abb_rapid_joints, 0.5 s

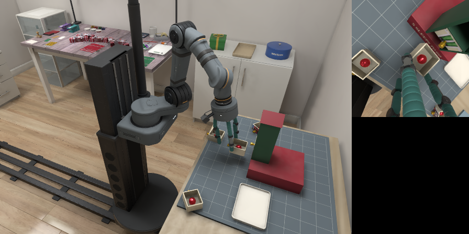R joints -40 68 -1 125 -5 52 -136, 462 -11 93, 23 0 -97, 97 -2 23, 67. Torso joints 666. Base. Camera 561 -795 804, -32 73 -61, 92 40 0
MoveAbsJ [-40.0,67.7,-1.3,125.3,-4.8,51.7,-136.1], vmax, fine, tool0;
g_MoveTo 67.4;
Set_torso [666.0];
Set_base [0.0,0.0,0.0];

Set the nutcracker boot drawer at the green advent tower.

MoveAbsJ [-39.6,65.7,0.8,122.9,-4.5,51.7,-135.7], vmax, fine, tool0;
g_MoveTo 66.0;
